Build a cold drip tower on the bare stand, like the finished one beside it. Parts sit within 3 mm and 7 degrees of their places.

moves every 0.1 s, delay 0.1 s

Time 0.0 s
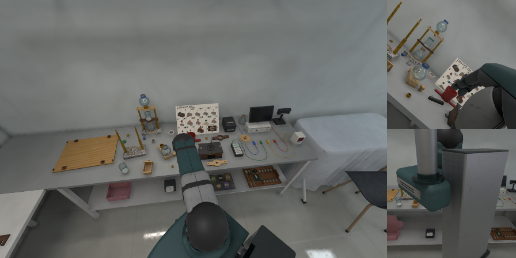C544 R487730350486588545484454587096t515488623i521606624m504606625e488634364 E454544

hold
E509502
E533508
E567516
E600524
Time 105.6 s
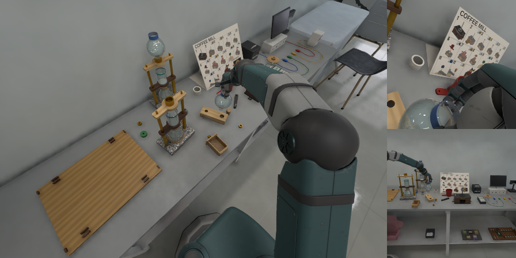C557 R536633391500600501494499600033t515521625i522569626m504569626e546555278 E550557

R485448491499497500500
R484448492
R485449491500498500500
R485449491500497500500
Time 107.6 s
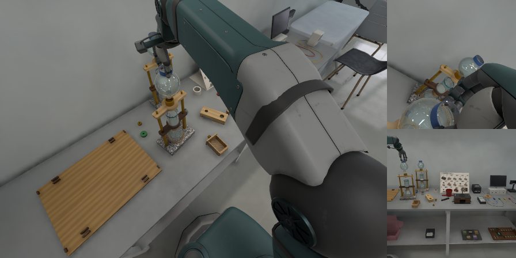C557 R475584361500600500455500589033t515521625i522569626m504569626e530542258 E550557

R498502501
R500499499500500500500
hold
R500500500
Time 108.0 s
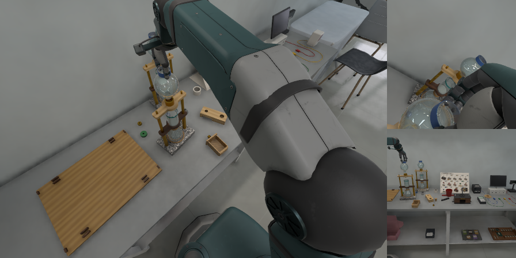C557 R474585361500600500455500589033t515521625i522569626m504569626e530543258 E550557

R500502500
R500504500500499500500
R500505500501499500500
R500505500501499500500
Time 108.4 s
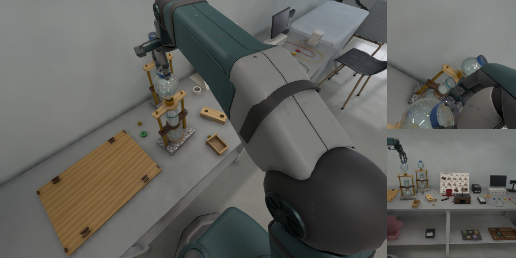C557 R474587361500600501455500589033t515521625i522569626m504569626e530543258 E550557

R500505499t504530490m500489495
R500505499
R500505500
R500505500
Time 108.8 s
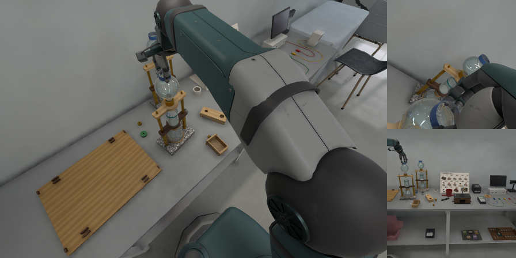C557 R474589361501600501454499589033t517521624i522569626m504569625e530543258 E550557

R500506500
R500505500
R500505500
R501505499
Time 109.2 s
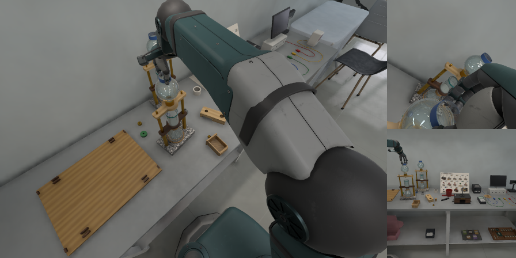C557 R474591362501600501454499589033t517521624i522569626m504569625e530543258 E550557

R501504499
Rt501530491
R500500500
hold
